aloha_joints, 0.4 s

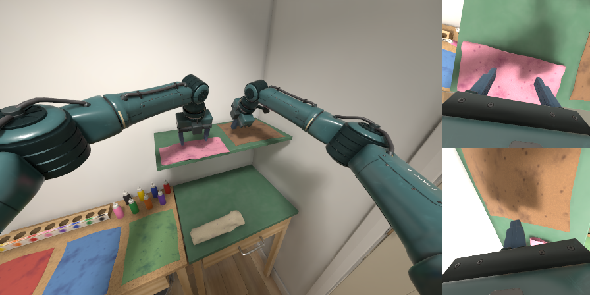R joints 93 29 -76 58 76 -69 -71, 714 -204 1213, 58 16 -80, -79 -14 -60, 0. L joints 106 -4 -97 48 85 -83 62, 630 -22 1207, 41 7 -91, 17 -99 0, 80. Torso joints 509. Base. Head -12 30. Camera 118 -19 1462, 85 -18 -50, -21 -98 0
[1.846, -0.070, -1.685, 0.841, 1.491, -1.452, 1.085, 0.73, 1.631, 0.502, -1.333, 1.016, 1.321, -1.201, -1.245, 0.00, 0.509, 0.000, 0.000, 0.000, -0.209, 0.525]

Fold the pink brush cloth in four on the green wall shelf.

[1.834, -0.078, -1.732, 0.824, 1.514, -1.410, 1.080, 0.73, 1.634, 0.500, -1.333, 1.014, 1.322, -1.203, -1.247, 0.00, 0.508, 0.000, 0.000, 0.000, -0.209, 0.526]
